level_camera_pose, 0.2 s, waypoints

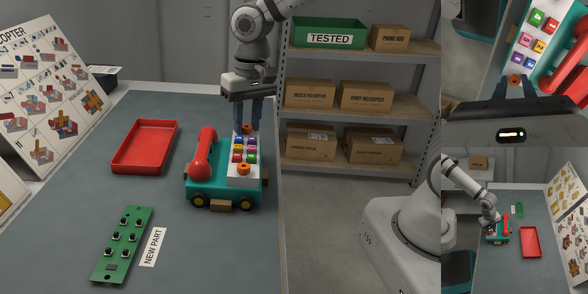R 65 364 738, 0 100 0, -91 0 -41, 31. Camera 464, 1 49 87, 100 -2 0
R516591435500600500409500459031

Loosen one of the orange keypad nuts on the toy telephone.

R516591435500600499401500511031
